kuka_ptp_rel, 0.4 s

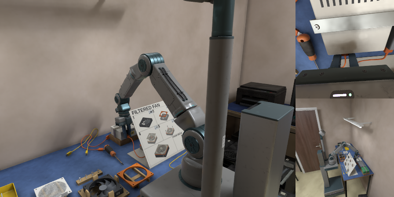R joints 2 42 -2 92 1 54 -2, 588 -27 66, -14 0 -99, -2 -100 0, 19. Torso joints 557. Base. Camera -328 590 612, 73 -62 -28, -66 -75 -3

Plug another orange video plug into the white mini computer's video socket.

PTP_REL {A1 0.01, A2 -0.12, A3 0.01, A4 0.09, A5 -0.03, A6 -0.10, A7 -0.05}
GRIP(31.6)
SET_base({forward -0.8, left 0.0, turn_left 0.00})
